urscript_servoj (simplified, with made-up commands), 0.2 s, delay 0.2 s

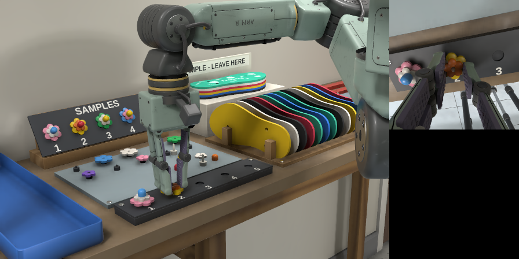R joints 45 107 -75 130 -68 90 -84, 547 137 35, 0 0 -100, -16 -99 0, 22. Torso joints 544. Base. Camera -98 581 357, 76 -58 -29, -61 -79 -3
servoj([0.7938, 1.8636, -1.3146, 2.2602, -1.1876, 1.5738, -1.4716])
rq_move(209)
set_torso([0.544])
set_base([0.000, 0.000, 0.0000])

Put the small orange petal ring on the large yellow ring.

rq_move(177)
set_base([0.000, 0.000, 0.0001])
